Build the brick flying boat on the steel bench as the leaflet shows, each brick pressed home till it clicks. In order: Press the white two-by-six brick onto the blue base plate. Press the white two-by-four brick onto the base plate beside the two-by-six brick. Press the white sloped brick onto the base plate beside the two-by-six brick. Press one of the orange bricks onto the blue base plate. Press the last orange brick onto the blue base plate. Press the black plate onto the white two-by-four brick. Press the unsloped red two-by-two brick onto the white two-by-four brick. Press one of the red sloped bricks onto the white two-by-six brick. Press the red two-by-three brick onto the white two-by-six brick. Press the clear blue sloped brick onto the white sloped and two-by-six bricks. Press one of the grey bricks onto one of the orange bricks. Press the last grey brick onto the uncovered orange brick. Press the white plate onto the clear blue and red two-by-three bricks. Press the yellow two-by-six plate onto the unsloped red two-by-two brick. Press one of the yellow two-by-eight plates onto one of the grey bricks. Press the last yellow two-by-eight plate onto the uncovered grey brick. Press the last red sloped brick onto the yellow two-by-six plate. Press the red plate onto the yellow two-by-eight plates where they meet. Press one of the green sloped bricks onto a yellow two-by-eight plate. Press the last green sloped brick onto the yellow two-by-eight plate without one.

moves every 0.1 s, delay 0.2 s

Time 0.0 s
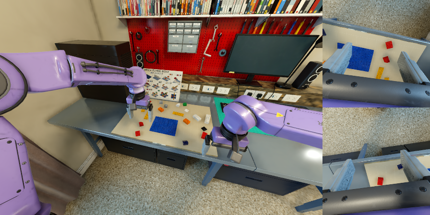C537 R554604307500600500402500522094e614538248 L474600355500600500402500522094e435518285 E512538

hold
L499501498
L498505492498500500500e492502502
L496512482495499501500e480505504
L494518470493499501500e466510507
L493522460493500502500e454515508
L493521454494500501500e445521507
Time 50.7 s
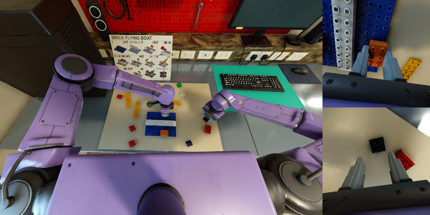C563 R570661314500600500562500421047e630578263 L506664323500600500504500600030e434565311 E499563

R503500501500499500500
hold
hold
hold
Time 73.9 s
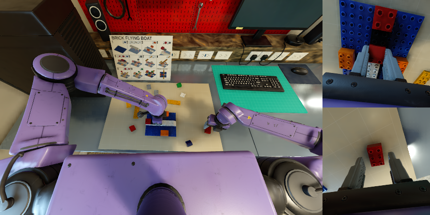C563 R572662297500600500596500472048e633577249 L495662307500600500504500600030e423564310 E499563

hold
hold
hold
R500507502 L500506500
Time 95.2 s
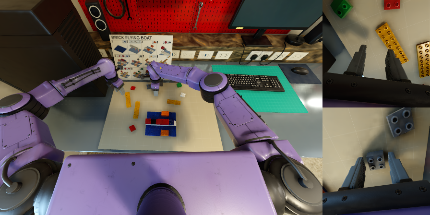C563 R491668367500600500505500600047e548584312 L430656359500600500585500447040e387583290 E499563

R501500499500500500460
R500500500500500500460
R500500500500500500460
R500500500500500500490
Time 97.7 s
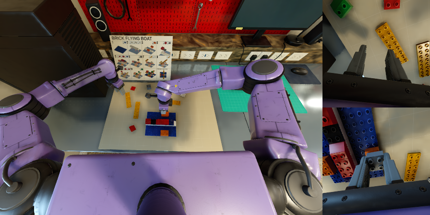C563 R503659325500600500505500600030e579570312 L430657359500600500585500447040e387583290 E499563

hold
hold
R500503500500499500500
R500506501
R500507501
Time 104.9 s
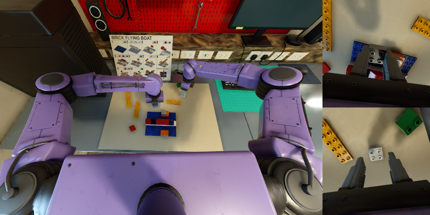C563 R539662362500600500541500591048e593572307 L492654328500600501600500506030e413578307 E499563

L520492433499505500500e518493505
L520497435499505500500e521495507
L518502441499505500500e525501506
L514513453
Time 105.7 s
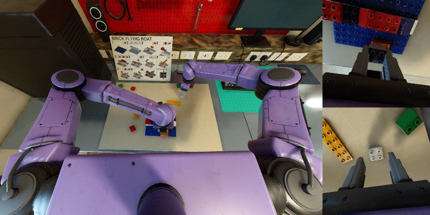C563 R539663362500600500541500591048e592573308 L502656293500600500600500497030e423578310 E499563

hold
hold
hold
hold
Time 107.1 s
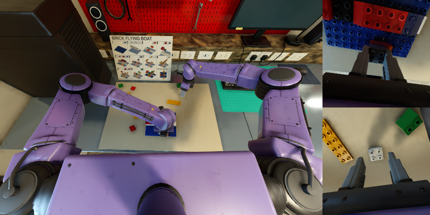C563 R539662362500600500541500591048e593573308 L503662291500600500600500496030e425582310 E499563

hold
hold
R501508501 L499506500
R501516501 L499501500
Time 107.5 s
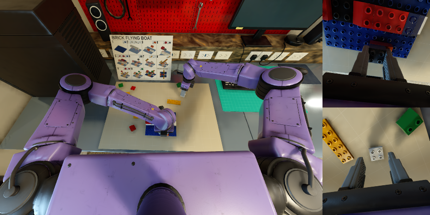C563 R539661362500600500541500591048e593573308 L503663292500600501600500496030e425583311 E499563

R501523500 L499500500
R501524500
R500518500
R500512500
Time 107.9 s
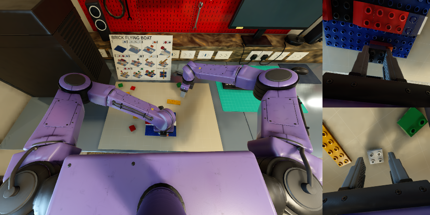C563 R539666362500600499541500591048e592574308 L503662291500600500600500496030e425582310 E499563

hold
hold
hold
R500500499501500500460 L500500499500500500510
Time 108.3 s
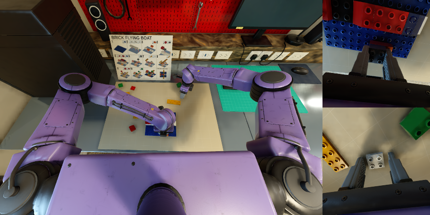C563 R540670362500600500541500591048e591577308 L503662291500600500600500496030e425582310 E499563

R500500499500500500460
R500500499500500500460
hold
R500500500
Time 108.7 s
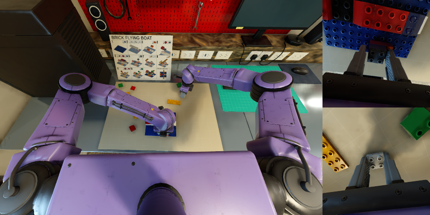C563 R540670362500600500541500591031e591577308 L503662291500600500600500496040e425582310 E499563

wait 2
L500489500
R500498500 L499478501
R499491498 L495470505500499500500e489481500
R496482493500498500500 L488470512500498500500e482483497
R490475481500496500500 L475478523499496500500
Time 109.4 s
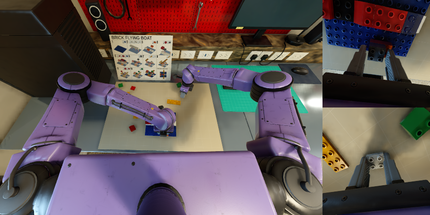C563 R540670362500600500541500591031e591577308 L503660291500600500600500496040e425580310 E499563

R482472466500493500500 L462486535500495500507
R476474453500490500500 L453496542500494500500
R472478445500489500500 L448503546500494500500e447501477
R470483441499488500500 L447508548500494500500e451505475
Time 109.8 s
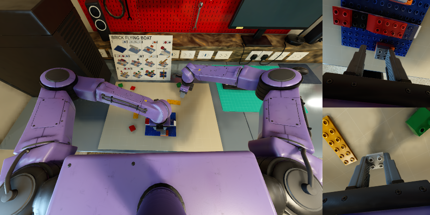C563 R537664357500600500537500593031e594573307 L496652297500600500600500499048e415575308 E499563

R469487439499488500500 L447510548500493501500e457508475
R469489439499488500500 L447511549500493501500
R469490438499488500500 L447511549500493501500
R470490440500489500500 L447511549500494500500
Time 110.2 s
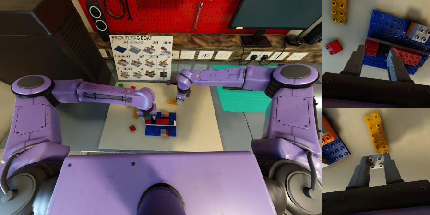C563 R528658340500600501525499597031e596568305 L480654312501600500600499506047e400576301 E499563

R471492441500489500500 L447511548500494500500
R473496447500490500500 L447511548501493500500e483507484
R477500455499491500500 L448510547501493501500
R484504467499494500500 L452509544501494501500
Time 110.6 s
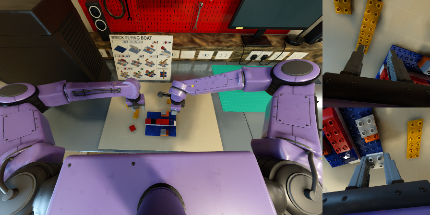C563 R518654320500600501513499599031e593565307 L463657328501600499599500513047e390577294 E499563

R490507479499496500500 L457509539500495500500
R495507489 L467507531500496500500
L476505523
L486502513501498500500
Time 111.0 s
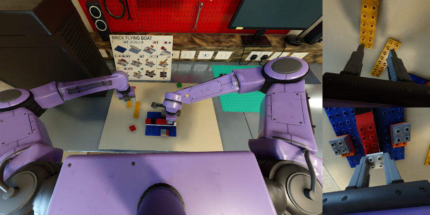C563 R512655308500600500505500600031e588565309 L448660342500600500598500520047e387579291 E499563

hold
hold
hold
L500500500
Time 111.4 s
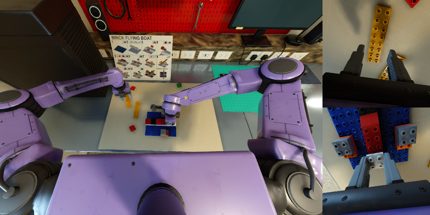C563 R511656306500600500504500600031e587566309 L441662348501600500597500523047e387579290 E499563

hold
R500501501
R500503501
R500505501
R500506501
R500506501
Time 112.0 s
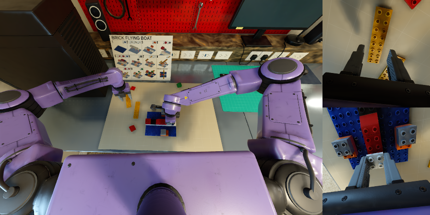C563 R511657307500600500504500600031e587566309 L441662348500600500597500523047e386579290 E499563

R500506500
R500508500
R500512499e499510501
R500514499
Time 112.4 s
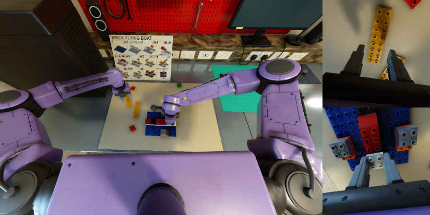C563 R511658307500600500504500600031e587567310 L441662348500600500597500523047e386579290 E499563

hold
hold
hold
hold
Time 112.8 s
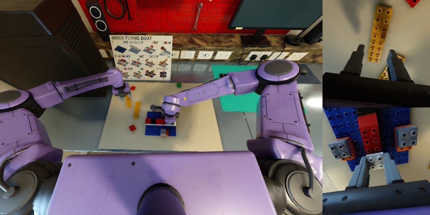C563 R511659308500600501504499600031e587568311 L441661349500600501597500523047e386579291 E499563

hold
R501506499
R501503499500499500500
R501502499
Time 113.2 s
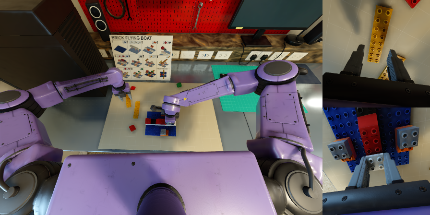C563 R511659308500600500504500600031e587569310 L441661349500600500597500523047e386579291 E499563

R502502498
hold
hold
R502504498
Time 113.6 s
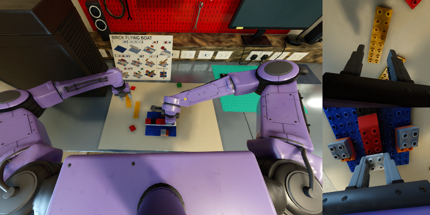C563 R511659307500600500503500600031e587568310 L441661348500600500597500523047e387579290 E499563

R502506499
R501510499
R501514499
R501515499
hold
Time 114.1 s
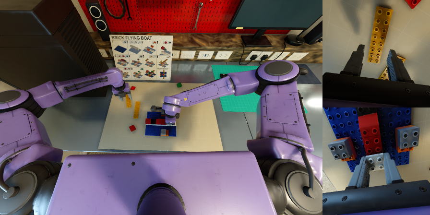C563 R511659307500600500503500600031e587569310 L441661348500600500597499523047e387579291 E499563

hold
hold
hold
R501512499499500500500
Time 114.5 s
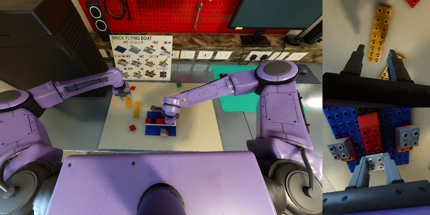C563 R511660308500600502504498600032e587569311 L441661349500600501597499523047e386579291 E499563

R501510499
hold
hold
R501505499
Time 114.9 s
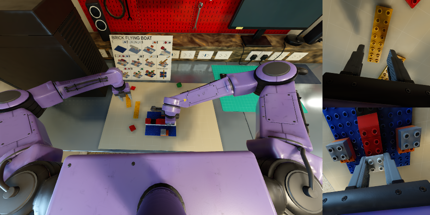C563 R511661308500600501504499600031e587569310 L441661349500600500597500523047e386579291 E499563

R501501499
R501499499
R501499499499500500510
hold
hold
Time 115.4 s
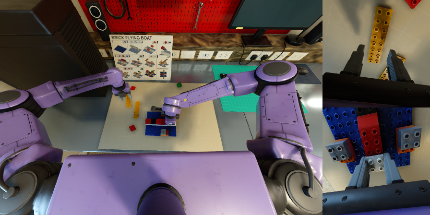C563 R511661307500600501504499600031e587569310 L441661348500600500597500523047e387579290 E499563

hold
R500499500
R500494500
R500487500
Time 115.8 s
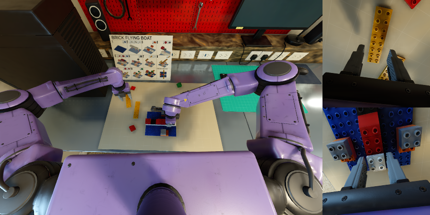C563 R511660307500600500504500600041e587569310 L441661348500600500597500523047e386579290 E499563

R500482500
R500481500
R499486500
hold
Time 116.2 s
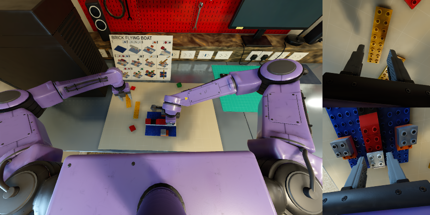C563 R511657307500600500504500600041e588567309 L441661348500600500597500523047e386579290 E499563

hold
hold
hold
R500500500500500500460
hold
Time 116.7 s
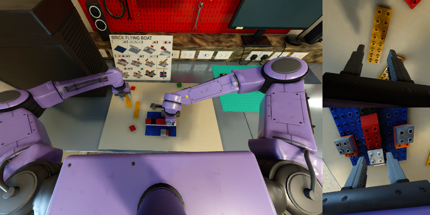C563 R511654307500600500504500600041e588565309 L441661348500600500597500523047e386579290 E499563

hold
hold
hold
hold
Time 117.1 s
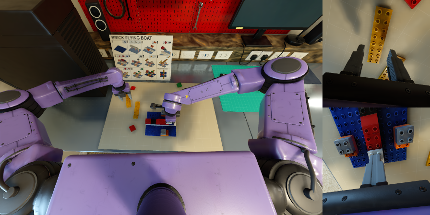C563 R511654307500600500504500600000e588565309 L441661348500600500597500523047e386579290 E499563

R500502500
R500506500
R500510500
R501512500
R500512500
R500512500
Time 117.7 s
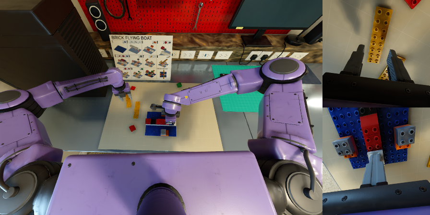C563 R511656307500600500504500600000e588566309 L441661348500600500597500523047e386579290 E499563

R500513500
hold
hold
hold
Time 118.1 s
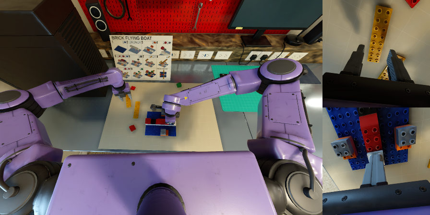C563 R511657308500600501504499600000e587567310 L441661349500600501597500523047e386579291 E499563

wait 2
R500506500
R500501500
R500498500
R500496500
R500493500500500500500
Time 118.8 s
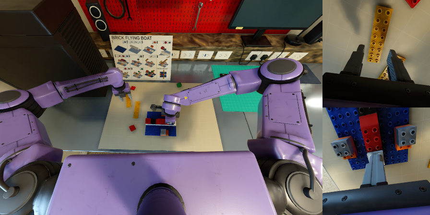C563 R511657307500600500504500600000e587567310 L441661348500600500597500523047e386579291 E499563

R500491500
R502488505500501500500
R503487512500501500540
R507491527500502500540
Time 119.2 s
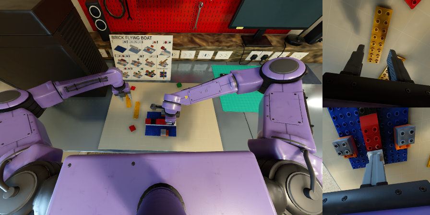C563 R511655307500600500504500600000e588566309 L441661348500600500597500523047e386579290 E499563

R511498540500503500536
R514506551500504500500
R516513557500505500500
R516517559500505500500
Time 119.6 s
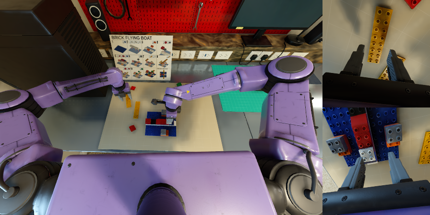C563 R513652314500600500506500600048e590564308 L441661348500600500597499523047e386579290 E499563

R515518558500505500500
R514517553501504500500
R512515546501504500500
R510512536
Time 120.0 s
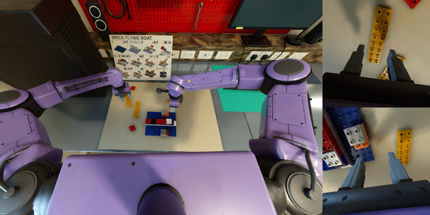C563 R518656332500600499511501599048e590566308 L441661348500600500597500523047e386579290 E499563

R507509526
R504505515501501500500
hold
hold
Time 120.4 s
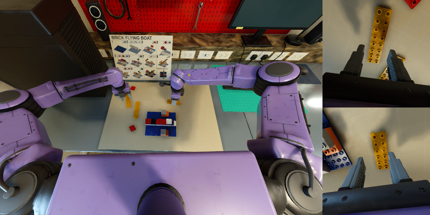C563 R521661345500600500514500599048e588570309 L441661348500600500597500523047e386579290 E499563

hold
hold
R500508500
R501515500
R501522500
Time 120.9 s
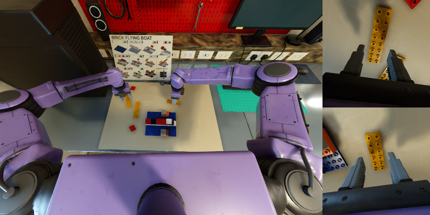C563 R522661347500600500515500599048e588570310 L441661348500600500597500523047e386579290 E499563

R500523500500501500500
R500519500
R500512500
hold
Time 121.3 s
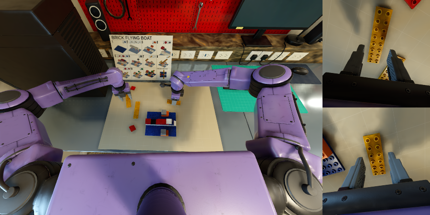C563 R522667347500600500515500599048e587573310 L441661348500600500597500523047e386579290 E499563

hold
hold
R500500500500500500460
R500500500500500500460
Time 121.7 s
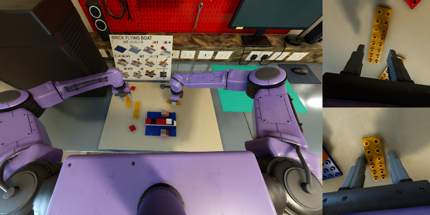C563 R522670347500600500516500599048e586575310 L441661348500600500597500523047e386579290 E499563

R500500500500500500469
hold
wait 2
R500490500
R500479499
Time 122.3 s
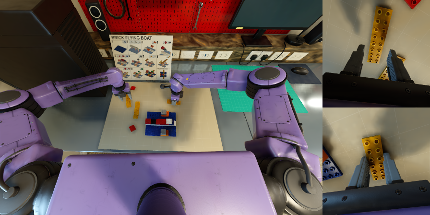C563 R522670347500600500516500599031e586575310 L441661348500600500597500523047e386579290 E499563

R497467498500504500500e508487497
R493462493500509500500e507485497
R480464482500522500500e499487500
R468470470499534500500
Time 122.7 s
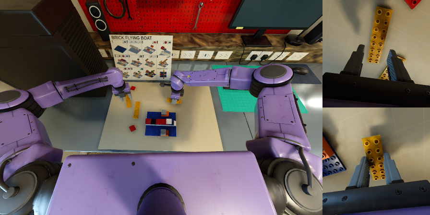C563 R521663346500600501518499598031e587572310 L441661348500600500597500523047e386579290 E499563

R455479460499544500500
R449486454499549500500
R446492451500551500500
R445495450500552500500
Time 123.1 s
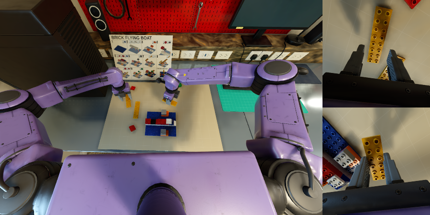C563 R511654337500600500552500585031e586569310 L441661348500600500597500523047e386579290 E499563

R446498449500552500500
R447499451500551500500
R452502455500546500500
R458505462500540500500
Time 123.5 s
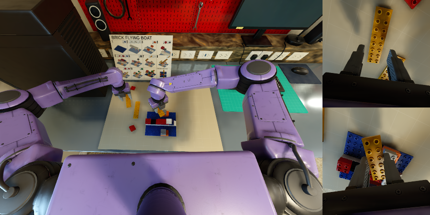C563 R494652321500600500590500544031e575571313 L441661348500600500597500523047e386579290 E499563

R470508472500530500500
R481510482500520501500
R490508491500511501500
R496505496
